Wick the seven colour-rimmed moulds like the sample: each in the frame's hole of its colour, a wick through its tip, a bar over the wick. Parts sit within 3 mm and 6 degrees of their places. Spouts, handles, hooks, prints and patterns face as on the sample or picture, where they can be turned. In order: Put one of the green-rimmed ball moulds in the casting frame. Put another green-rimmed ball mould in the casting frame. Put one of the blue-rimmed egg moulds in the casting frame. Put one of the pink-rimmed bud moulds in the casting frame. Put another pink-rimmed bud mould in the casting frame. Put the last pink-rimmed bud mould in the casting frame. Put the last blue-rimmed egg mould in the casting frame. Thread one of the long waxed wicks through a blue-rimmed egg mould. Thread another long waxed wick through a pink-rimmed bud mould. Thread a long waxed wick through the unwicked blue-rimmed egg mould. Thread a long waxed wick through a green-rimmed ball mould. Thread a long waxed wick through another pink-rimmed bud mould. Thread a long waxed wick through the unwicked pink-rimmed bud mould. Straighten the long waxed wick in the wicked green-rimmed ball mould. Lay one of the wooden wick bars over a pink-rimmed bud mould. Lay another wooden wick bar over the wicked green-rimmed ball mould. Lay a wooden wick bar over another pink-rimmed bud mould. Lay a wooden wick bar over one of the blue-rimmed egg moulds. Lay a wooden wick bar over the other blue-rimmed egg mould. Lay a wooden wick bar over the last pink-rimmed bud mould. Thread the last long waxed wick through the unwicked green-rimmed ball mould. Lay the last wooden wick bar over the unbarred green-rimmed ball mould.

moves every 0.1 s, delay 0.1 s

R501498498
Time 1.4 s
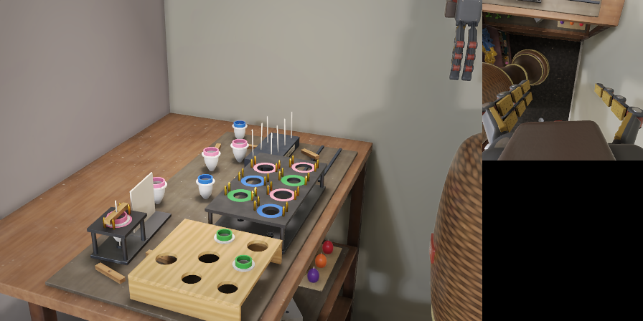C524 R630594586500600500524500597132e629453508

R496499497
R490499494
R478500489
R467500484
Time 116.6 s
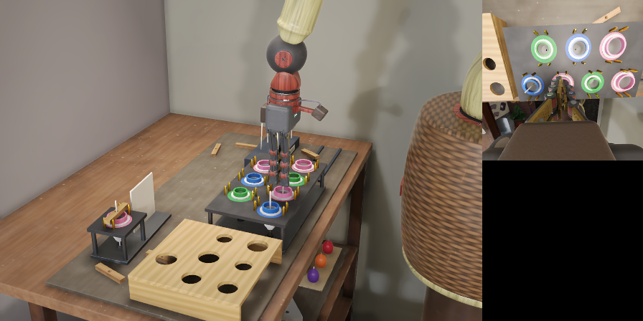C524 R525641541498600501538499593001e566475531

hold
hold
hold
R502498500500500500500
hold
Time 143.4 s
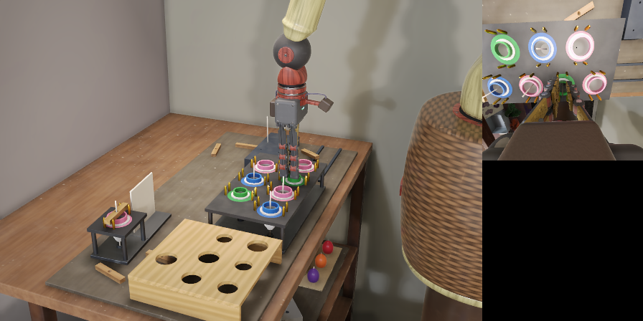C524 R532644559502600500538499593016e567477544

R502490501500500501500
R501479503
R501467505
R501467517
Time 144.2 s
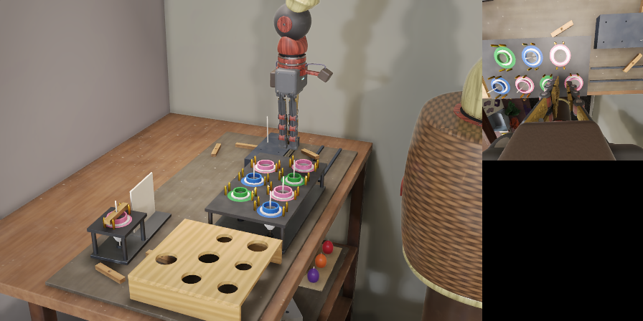C524 R532631574501600499537500593016e575470547

R500499556
R501498556501500501500
R501499555
R500498556
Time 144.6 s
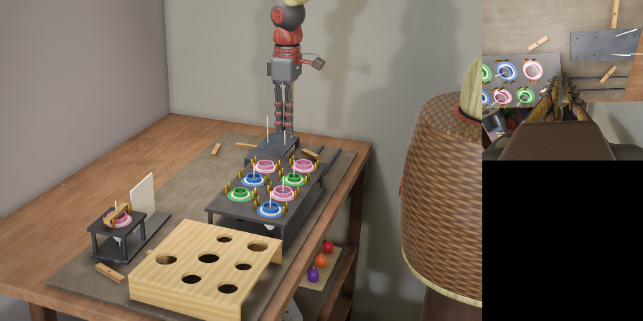C524 R531631597501600499538501593016e576474559

R499499556
R499499556501500501500
R500499554
R500500550
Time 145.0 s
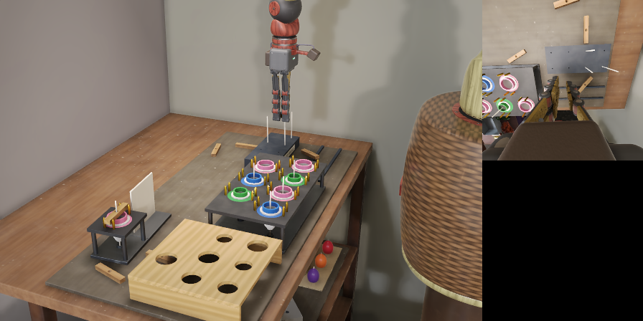C524 R530631620500600499538501593016e577479571

R499502543
R500505530
R500508516
R500507506
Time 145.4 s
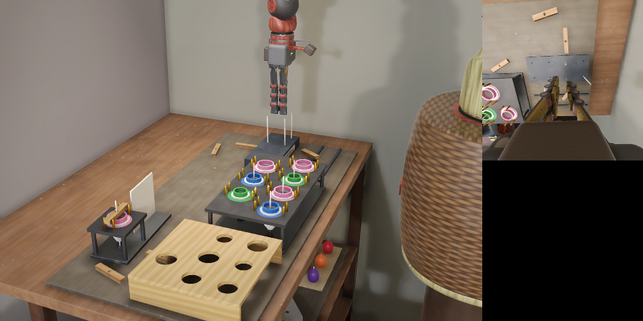C524 R530633637500600499538501593016e577486581

hold
hold
hold
hold
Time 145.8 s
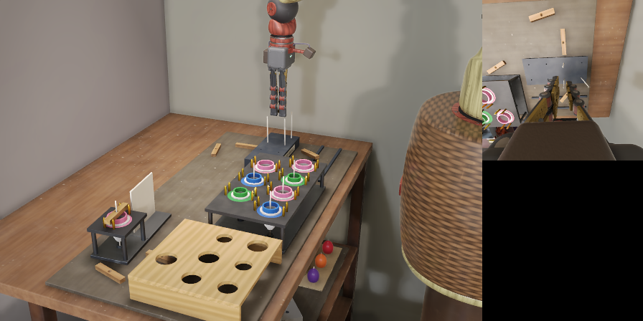C524 R529635638500600499538501593016e576488582

hold
R500498498
R500498497
hold
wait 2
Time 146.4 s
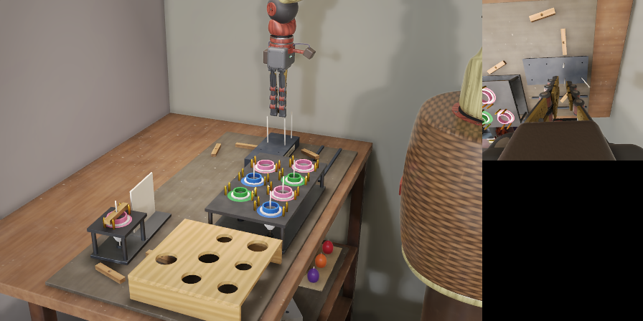C524 R529635637500600499538500593016e576488582

hold
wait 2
R504501499
R506506499
R507513499
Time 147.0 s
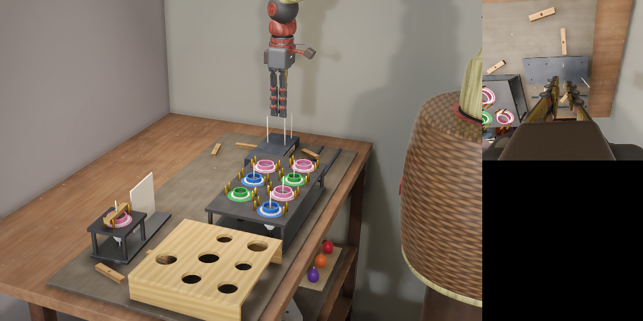C524 R530636637500600499538500593016e576488582

R505516499
R503515499
R501510499
hold
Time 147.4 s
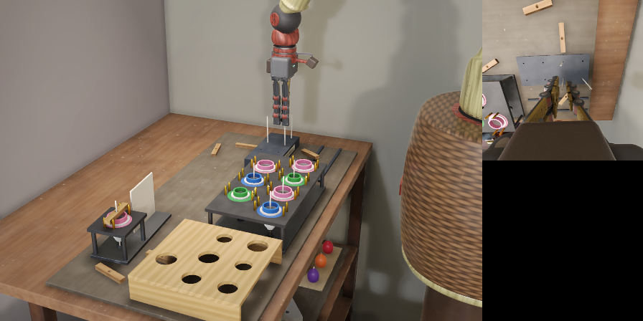C524 R532642638500600499538501593016e576492584

R501500498
hold
hold
R500498499500500500484
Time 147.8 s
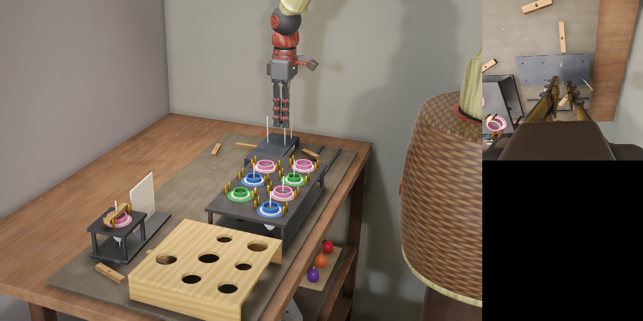C524 R532643638500600499538500593016e575493585

hold
hold
hold
R501498498
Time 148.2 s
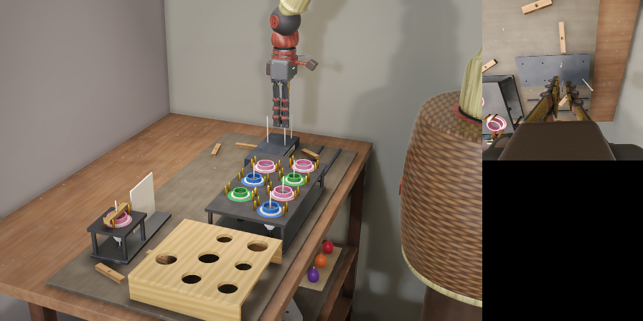C524 R532643638500600499538501593011e575493585

hold
R501497498
R501491498
R500483498
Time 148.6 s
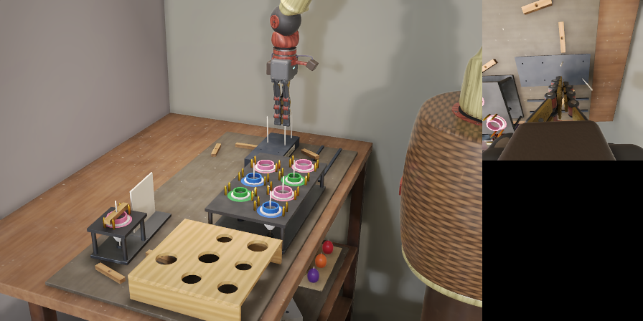C524 R532643638500600500538500593001e575493585

R499472495
R499464490
R495463476
R491468462
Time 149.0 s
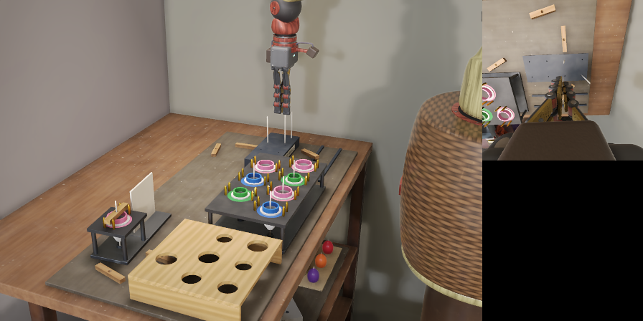C524 R531632635500600500538500593001e577486581

R488477452500500500500
R487482448
R487484447
R487483447
